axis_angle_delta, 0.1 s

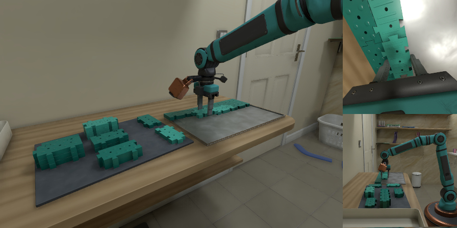R 732 -46 32, 0 0 -100, -100 6 0, 55. Camera 177 508 316, 77 -52 -36, -57 -82 -2

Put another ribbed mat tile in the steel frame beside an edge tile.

position: 0.0 0.0 0.1; gripper: 7.0
